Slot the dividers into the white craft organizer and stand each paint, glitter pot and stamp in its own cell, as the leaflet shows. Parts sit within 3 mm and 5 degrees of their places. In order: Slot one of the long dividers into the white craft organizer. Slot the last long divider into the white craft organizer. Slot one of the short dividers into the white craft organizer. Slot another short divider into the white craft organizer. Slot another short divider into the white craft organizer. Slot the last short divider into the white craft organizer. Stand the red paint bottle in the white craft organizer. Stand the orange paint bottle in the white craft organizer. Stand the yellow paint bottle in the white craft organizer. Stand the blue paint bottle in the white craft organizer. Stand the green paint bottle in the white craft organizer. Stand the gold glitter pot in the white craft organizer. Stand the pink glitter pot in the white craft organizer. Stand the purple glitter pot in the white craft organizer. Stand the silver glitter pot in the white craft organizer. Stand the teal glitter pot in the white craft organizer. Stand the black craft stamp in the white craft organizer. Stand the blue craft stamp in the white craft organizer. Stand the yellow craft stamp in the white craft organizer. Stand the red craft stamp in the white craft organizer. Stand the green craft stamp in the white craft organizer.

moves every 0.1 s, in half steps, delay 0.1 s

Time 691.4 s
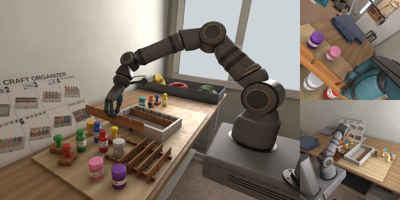C519 R469571398499600501445500416000t513534604i518544604m503546605e553498410

R583530629
R583530629500504500500
R583530629
R582528626
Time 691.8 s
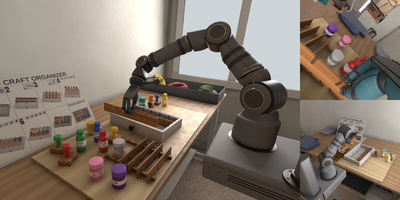C519 R482576418499600501443500418000t513534604i518544604m503546605e562498417

R577528622501502498500
R566524604
R552518580501502498500
R532512549500502500500
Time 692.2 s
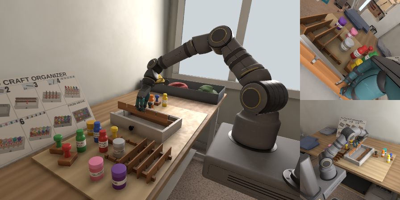C519 R494580437499600501443500418000t513534604i518544604m503546605e568500423

hold
hold
hold
hold
